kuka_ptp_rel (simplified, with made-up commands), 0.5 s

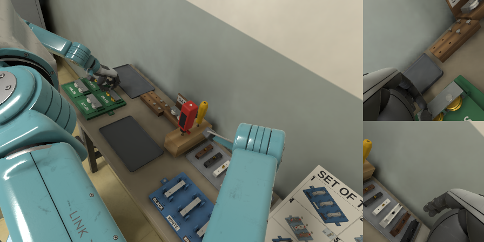R joints 118 101 -113 124 69 -58 29, 405 -440 264, 0 0 -100, 100 0 0, 96, tips 15 -12 123, 21 106 124, 4 106 125. L joints 29 53 -61 117 10 -64 68, 416 230 40, 0 0 -100, -100 0 0, 1, tips 17 -34 106, 19 -56 108, 7 -44 71. Torso joints 338. Base. Camera 42 -502 706, 56 44 -71, 73 -66 17

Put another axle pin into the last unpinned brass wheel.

R: PTP_REL {A1 0.01, A2 -0.06, A3 0.01, A4 -0.02, A5 0.00, A6 -0.02, A7 0.04}
L: PTP_REL {A1 -0.08, A2 -0.16, A3 0.00, A4 -0.30, A5 -0.11, A6 0.18, A7 -0.03}
L: GRIP(0.0)
